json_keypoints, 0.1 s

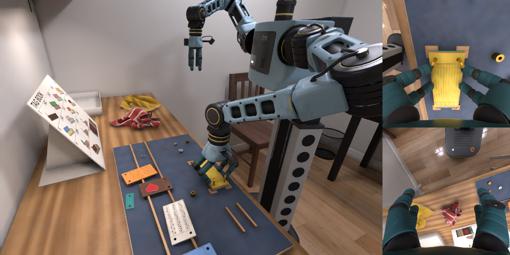R 353 -210 294, 0 0 -100, 0 100 0, 112, tips 19 -66 131, 19 66 131, -19 66 131, -19 -66 131. L 331 302 22, 1 0 -100, 94 34 1, 45, tips 19 31 116, 19 -30 116, -19 -30 116, -19 31 116. Base. Camera 454 801 440, -8 -90 -43, -100 8 2
{"right": {"points": [353.3, -210.1, 413.9, 353.1, -275.8, 293.9, 353.1, -144.1, 294.0], "thumb": [18.6, -65.8, 131.2], "index": [18.6, 65.7, 131.2], "middle": [-18.6, 65.7, 131.2], "ring": [-18.6, -65.7, 131.2]}, "left": {"points": [329.2, 301.9, 142.1, 361.6, 312.8, 22.5, 300.1, 290.4, 21.7], "thumb": [18.6, 31.3, 116.0], "index": [18.6, -30.3, 116.0], "middle": [-18.6, -30.4, 116.1], "ring": [-18.6, 31.3, 116.4]}, "base": [0.0, 0.0, 0.000]}

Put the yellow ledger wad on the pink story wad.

{"right": {"points": [353.1, -209.9, 414.0, 353.0, -275.6, 293.9, 353.0, -143.9, 294.1]}, "left": {"points": [329.4, 302.2, 145.1, 362.0, 313.1, 25.5, 300.1, 290.6, 24.7], "thumb": [18.6, 31.6, 116.8], "index": [18.6, -30.5, 116.2], "middle": [-18.6, -30.5, 116.3], "ring": [-18.6, 31.5, 117.2]}}
